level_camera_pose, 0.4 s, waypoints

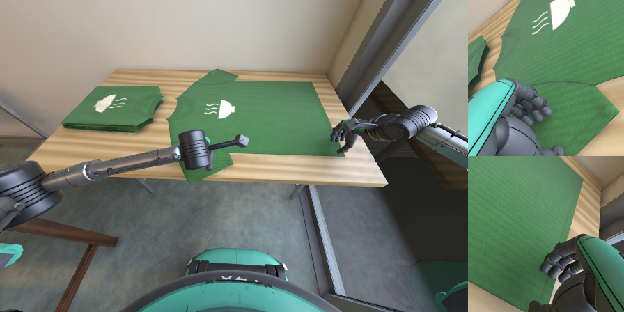R 365 431 356, 0 100 -1, 5 1 100, 39, tips 15 20 124, 21 74 125, 4 74 125, -12 75 122, -28 77 109. L -92 429 286, -1 100 0, 27 0 -96, 40, tips 15 -19 124, 21 -74 125, 4 -74 125, -12 -75 122, -27 -77 109. Base. Head 3 46. Camera 1261, -1 81 58, 100 1 0
R591608339500600499505501600039t500500500i500500500m500500500r500500500l500500500 L477607321499600500527500404040t500500500i500500500m500500500r500500500l500500500 B500500500 E500500

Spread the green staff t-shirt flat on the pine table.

R591611340500600499505501600039r500501500 L476611322499600500527500404040
